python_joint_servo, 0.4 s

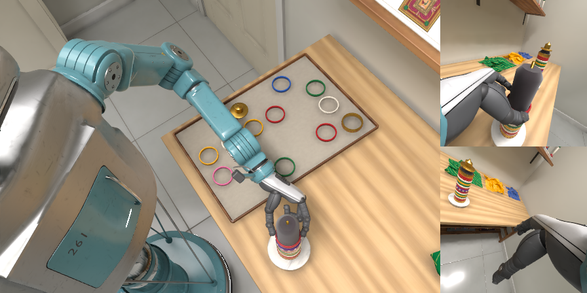R joints 42 48 -26 103 49 -81 20, 526 -316 306, 0 0 -100, 99 15 0, 96, tips 15 -12 123, 21 106 124, 4 106 125. L joints -3 43 -26 110 27 -23 75, 433 181 149, 25 -76 -60, -95 -31 0, 36, tips 16 -11 124, 15 -80 126, 6 -44 66. Torso joints 437. Base. Camera 536 -84 1119, -31 38 -87, 91 38 -15
right.servo_j([0.741, 0.834, -0.452, 1.805, 0.848, -1.418, 0.343])
right.gripper.move(0.096)
right.move_thumb(0.015, -0.012, 0.123)
right.move_index(0.021, 0.106, 0.124)
right.move_middle(0.004, 0.106, 0.125)
left.servo_j([-0.045, 0.748, -0.446, 1.914, 0.480, -0.395, 1.303])
left.gripper.move(0.036)
left.move_thumb(0.016, -0.011, 0.124)
left.move_index(0.015, -0.080, 0.126)
left.move_middle(0.006, -0.044, 0.066)
torso.move(0.437)
base.move(0.000, 0.000, 0.000)

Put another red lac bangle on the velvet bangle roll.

left.servo_j([-0.044, 0.737, -0.455, 1.890, 0.476, -0.378, 1.294])
left.gripper.move(0.021)
left.move_thumb(0.017, -0.017, 0.124)
left.move_index(0.016, -0.074, 0.125)
